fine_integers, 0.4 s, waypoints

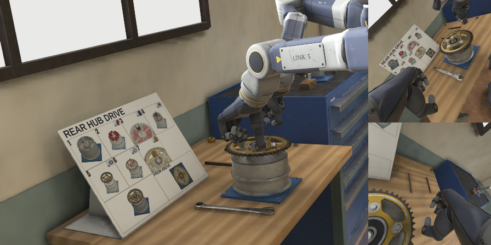R 400 -173 147, -5 -4 -100, 59 -81 0, 14, tips 17 26 107, 17 67 108, 6 43 74, -10 41 66, -22 39 59. L 393 220 202, 0 0 -100, -76 65 0, 15, tips 18 -26 106, 17 -68 108, 6 -43 74, -10 -40 66, -21 -39 60. Base. Camera 171 1263 544, 32 -92 -24, -95 -29 -12
40025,-17318,14696,29665,9664,-904,1394,1739,2625,10668,1719,6726,10793,641,4311,7437,-980,4056,6582,-2157,3898,5942,39328,22000,20203,13186,-28496,35,1475,1760,-2587,10623,1712,-6808,10752,581,-4315,7423,-988,-3988,6591,-2117,-3893,5972,0,0,0

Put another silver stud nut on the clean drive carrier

38072,-30809,11055,30151,6852,-2674,1398,1664,2575,10661,1716,6709,10794,642,4322,7371,-983,4061,6586,-2136,3895,5950,39327,21966,20218,13190,-28503,4,1592,1816,-2599,10628,1701,-6795,10726,579,-4328,7448,-993,-3988,6576,-2091,-3885,5979,12,21,3
